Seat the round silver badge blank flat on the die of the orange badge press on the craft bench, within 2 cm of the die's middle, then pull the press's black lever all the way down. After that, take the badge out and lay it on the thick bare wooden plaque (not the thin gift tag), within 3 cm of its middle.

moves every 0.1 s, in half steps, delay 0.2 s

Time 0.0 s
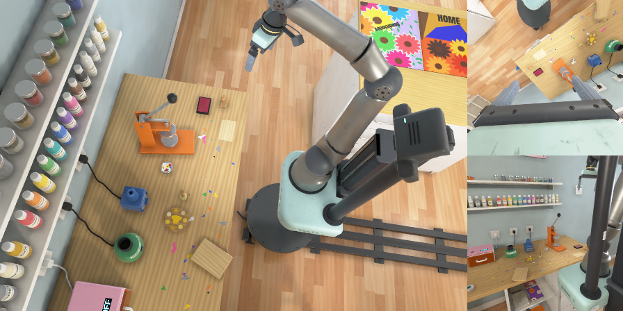C566 R537719424488599499441492420110e620696391

hold
B495500500
B482500500
B467500500
B455500500
B450500500
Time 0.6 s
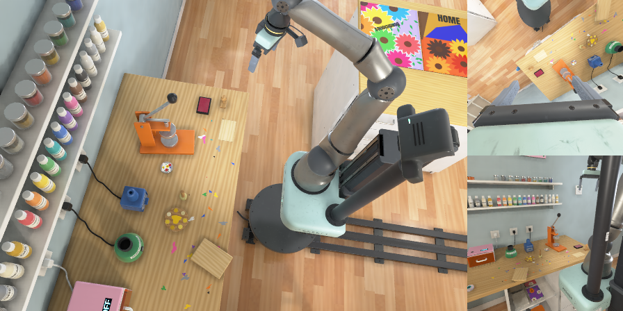C566 R545719423489599499441492420110e627696390

B453500500
B462500500
B476500500
hold
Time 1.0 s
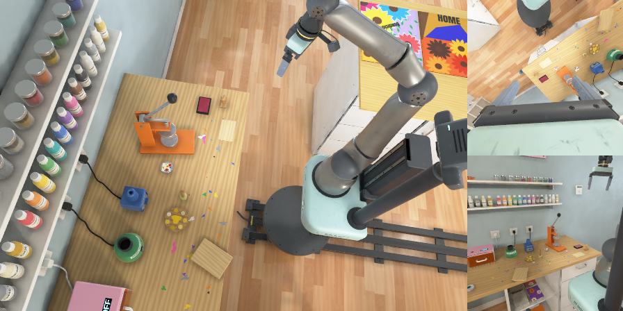C566 R565719420488599499441492420110e648696387

hold
hold
hold
hold
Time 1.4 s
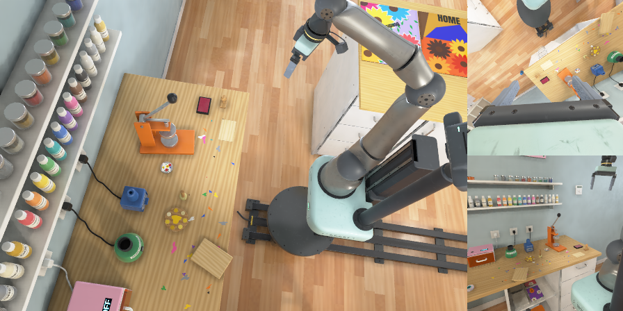C566 R567719420488599499441492420110e650696387

hold
R477522495494516497497
R452544487487532495494
R433558479483542494500
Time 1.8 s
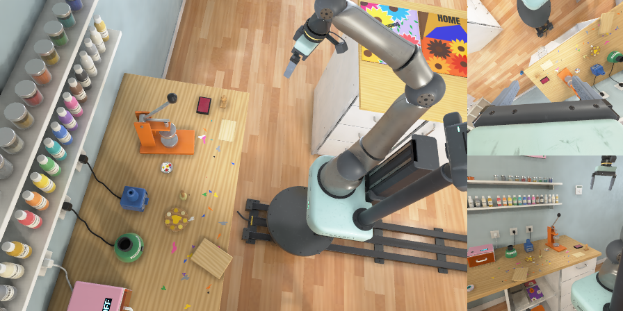C566 R565721420489599497437491423107e648695386

R431566480481548492496
R429568480479550492500
R427570478479550494496
R429570478479550494500
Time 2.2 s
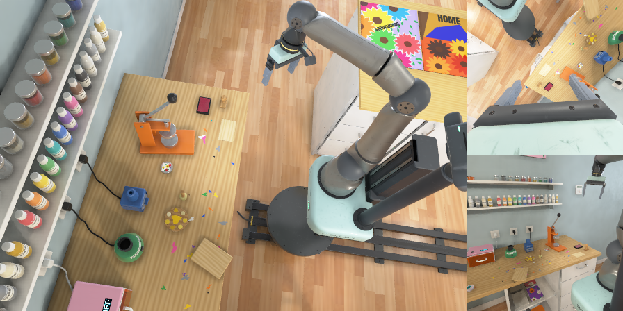C566 R552733416492599487416486447100e635693378

R429572480479550492496
R429574480481550492500
R431572478481550492497
R433572477479550494500
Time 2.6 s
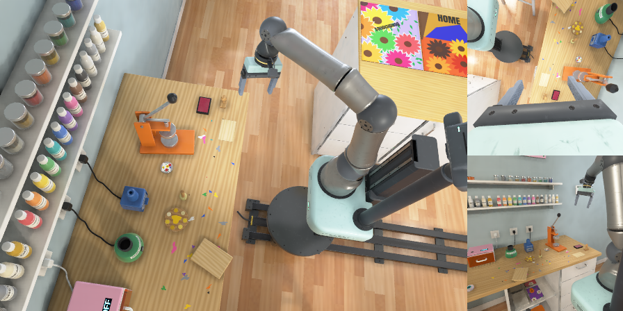C566 R536749411491596475402487485092e611695365

R431574478479550494496e426532482
R431576478479550492500e428536482
R433576475479550494500e436534487
R435576479482546500500
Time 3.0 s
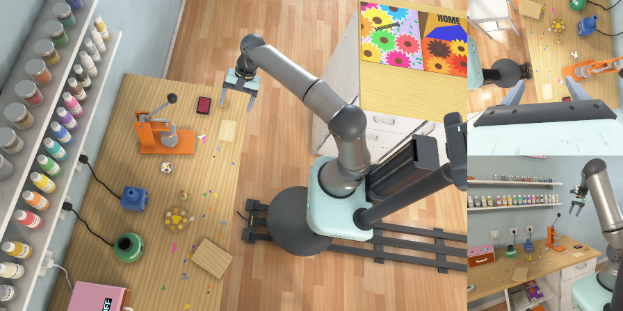C566 R521766406484592465404493526085e592701360

R435578479487540506500
R433578479491536509500
R433578479493536513500e468526482
R435580479494534515500e467528478
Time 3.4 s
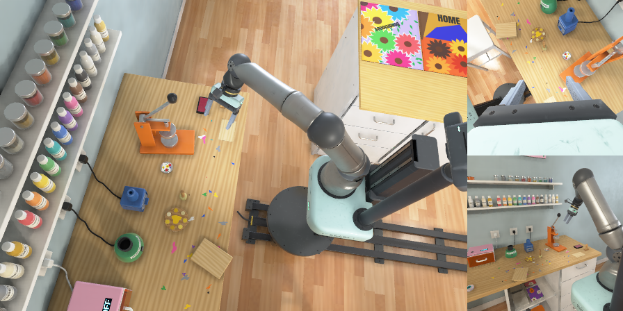C566 R506784401471587461418499557085e580709358

R437580479494534515500e468528482
R439580481494534515500e468530482
R441580478494534515500e466534482
R441582478493534513500e466536482
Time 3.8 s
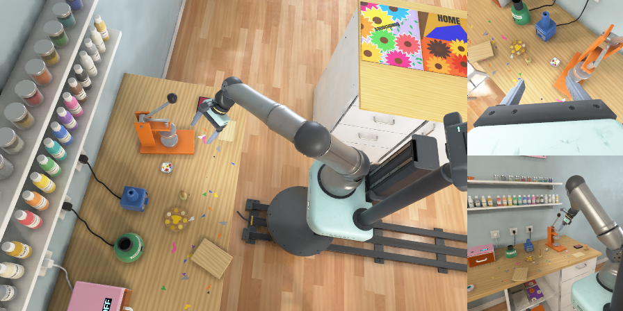C566 R491802397452581466437495577085e572715354

R443582480493534513500e464542482
R445584480494534515500e461548478
R445584478494532515500e461554474
R447584478494532515500e461560472
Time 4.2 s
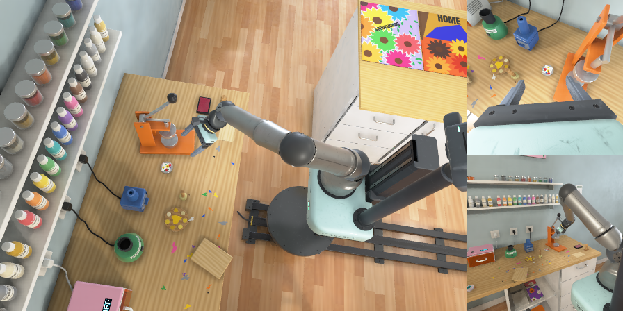C566 R477823393435573478463495593085e561727349

R449582480493532513500e462566468
R456576481495530513500e466566466
R462566482495526511500e474562467
R472546485497518508500e483548472
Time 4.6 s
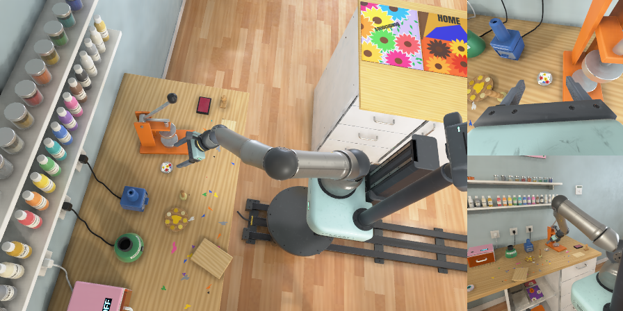C566 R467839390426566490485498599085e554738345

R481528488499512506500
R489516493
R493508495500504502500
R496504498
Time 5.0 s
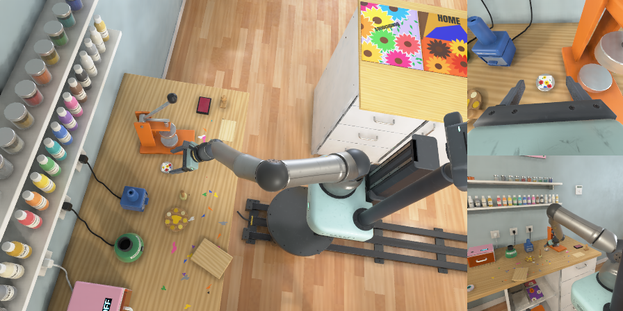C566 R462849387422562499499500600085e550749339

hold
hold
hold
R484520500500500500493
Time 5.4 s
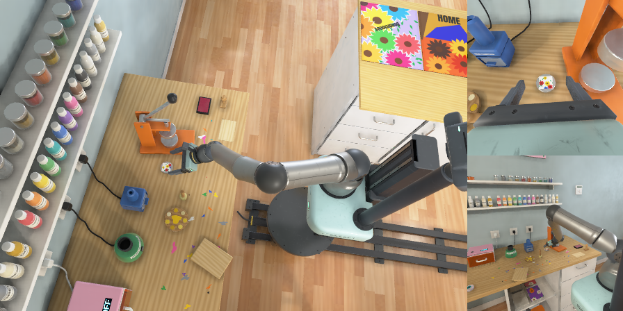C566 R461850387421562500500500600085e549750338

R468542500500498500490
R468546500
R478538498
R488532499
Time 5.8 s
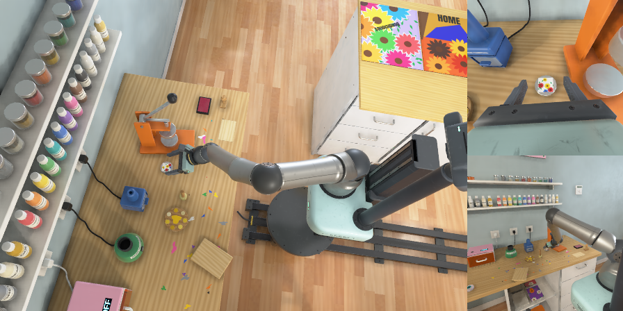C566 R456857387422562499499500600075e546758339

R494526499
R498514500
hold
hold
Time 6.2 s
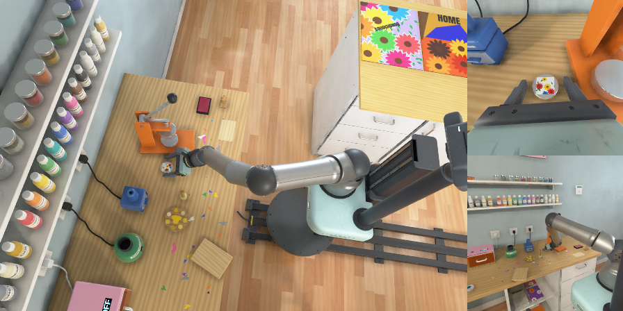C566 R454862387421562499499500600075e544763340

R502500500500500500460
R500500500500500500460
R500500500500500500460
R500500500500500500490
R500500500500500500490
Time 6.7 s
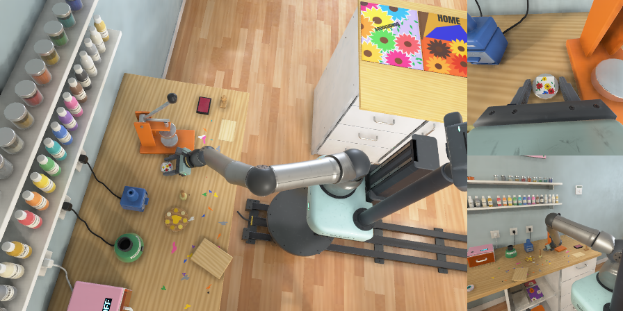C566 R454862387421562499499500600054e544763340

R500500500500500500490
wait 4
R505466507
R512434519
R528426537
R541438558
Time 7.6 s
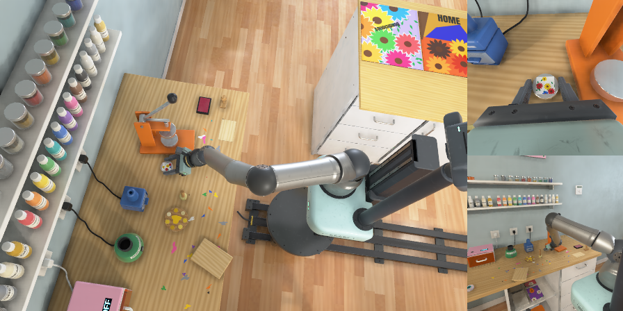C566 R454860388421562499499500600054e545761340

R551458577e507458545
R558482584498500500500e500476552
R558496582
R551496573
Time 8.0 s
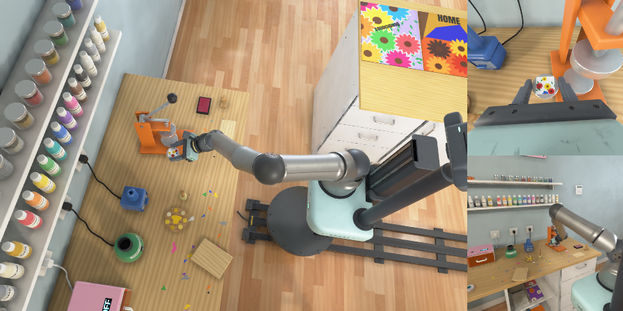C566 R463846400421562500499500600054e548748346

R536498554500498500500
R524500534
R514502519
R507500511
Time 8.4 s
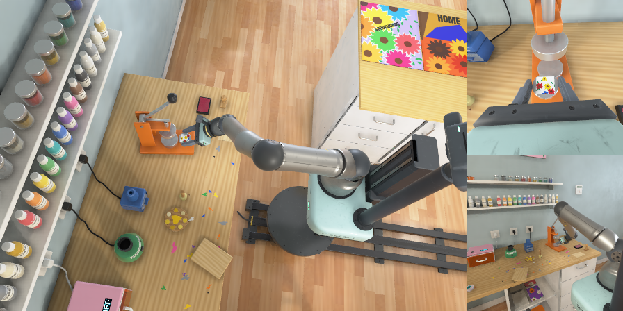C566 R475845416421562498498501600054e547747357

R503500506
hold
R500500500
hold
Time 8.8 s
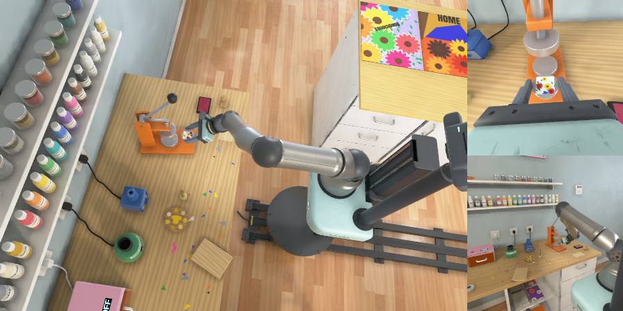C566 R476845418421562498498501600054e547747358

R496500500
R476506499
R454510499
R439514499
R437514499502500502500
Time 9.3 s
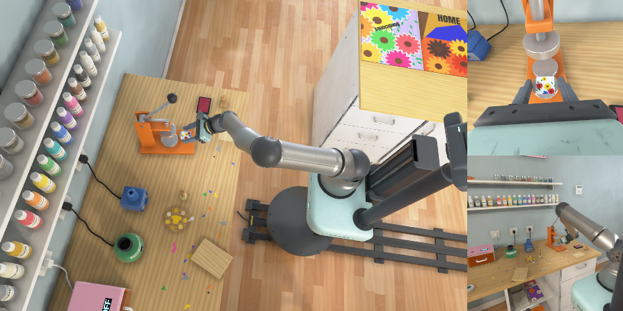C566 R471846418421562498498501600054e545750359

R444514500
R456516501
R472516499
R484514498
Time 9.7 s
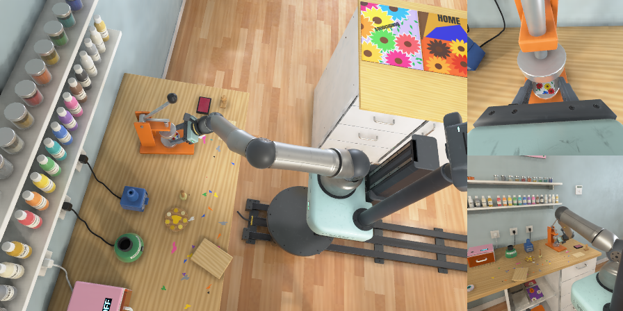C566 R458850418421561499498500600054e543756361

R492512499
R498510502500500500525
hold
R500500500
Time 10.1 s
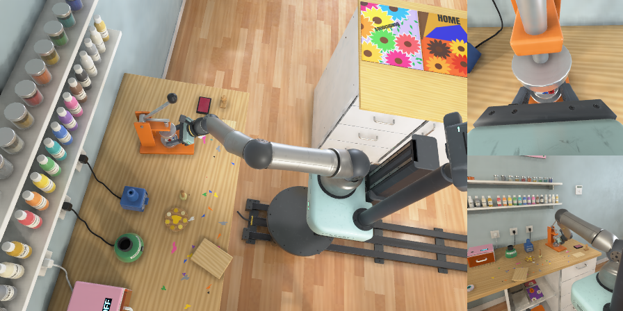C566 R456853418421561499498500600072e542759361

hold
hold
hold
R532492500
R569482502500500498500
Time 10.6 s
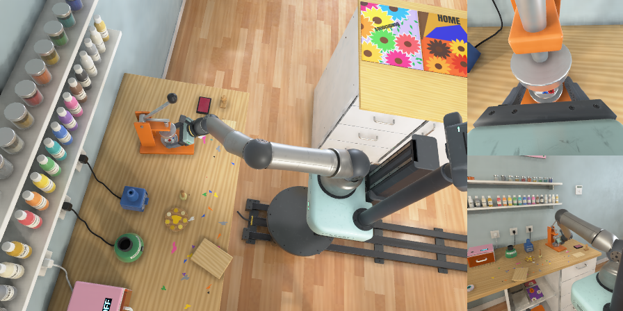C566 R456853418421561499498500600079e542759361

R587466502
R585454500500498496500
R568432500501496490500
R546412497500492482500
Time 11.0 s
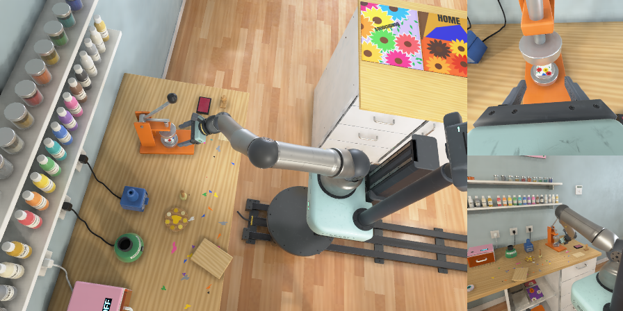C566 R473846419422562499498500600079e546748358

R526400497500492478500e551416492
R516396500502492478500e551428490
R512396499502492478500e549438490
R512394501502494478500e543450489
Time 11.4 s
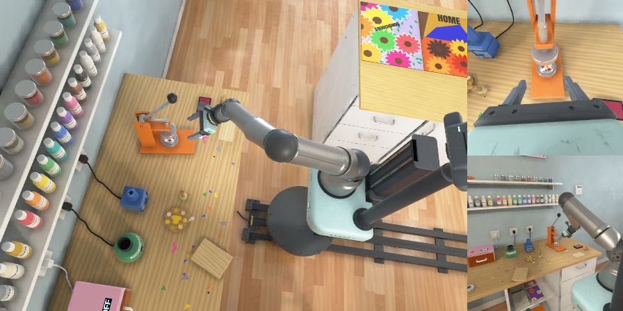C566 R480827418430571495493500600079e554734357

R508394501502500478500e536462482
R506396501502504478500e528474479
R504396502502506478500e520484480
R498396500502508480500e509494487
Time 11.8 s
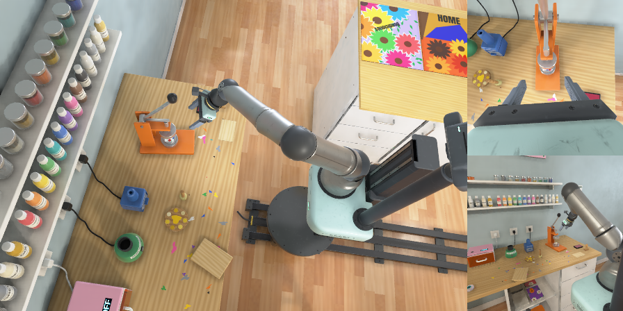C566 R483801418445583495492500600079e566721353

R480406500500508480500e492510499
R462422500500506482494e474524515
R442450501501504488500
R432472500500500496494
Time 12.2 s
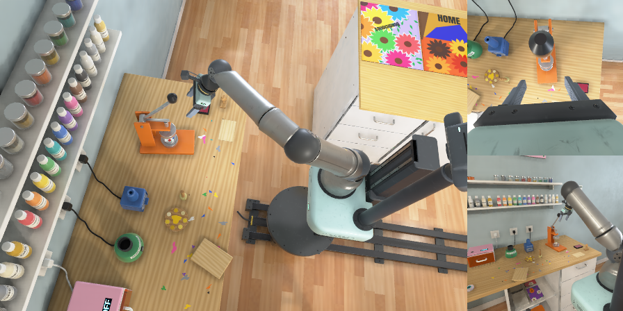C566 R479780419458591499498500600077e564723353

R437490499
R452498499500500502500
R473500497
hold
